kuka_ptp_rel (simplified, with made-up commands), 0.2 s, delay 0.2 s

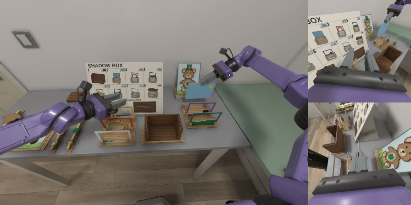R joints 118 54 54 58 130 104 -121, 595 -344 205, 8 79 -61, 99 -11 0, 1. L joints 109 68 75 131 56 24 24, 510 75 216, 62 -72 -32, -78 -61 -13, 34. Torso joints 692. Base. Camera 130 -13 560, 70 -11 -71, -15 -99 0

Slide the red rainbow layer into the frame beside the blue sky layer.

R: PTP_REL {A1 3.49, A2 3.08, A3 0.89, A4 11.59, A5 0.23, A6 -7.85, A7 10.02}
R: GRIP(0.5)
L: PTP_REL {A1 0.72, A2 -0.73, A3 0.12, A4 -3.10, A5 12.91, A6 6.22, A7 -17.54}
